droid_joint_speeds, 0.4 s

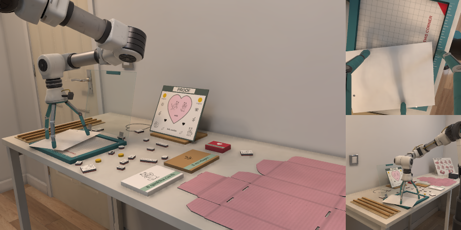R joints 44 57 -69 113 -119 86 120, 364 -223 33, -3 -5 -100, -39 92 -3, 175, tips 0 -96 199, 83 48 200, -83 48 199. Torso joints 498. Base. Camera -866 -535 394, 97 -10 -23, -11 -99 -4

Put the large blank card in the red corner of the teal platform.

[-0.06, 0.13, 0.00, 0.06, -0.04, -0.09, -0.03, 0.00, 0.000, 0.000, 0.000, 0.000, 0.000, 0.000, 0.000, 0.000, 0.000, 0.000, 0.000, 0.000, 0.000]
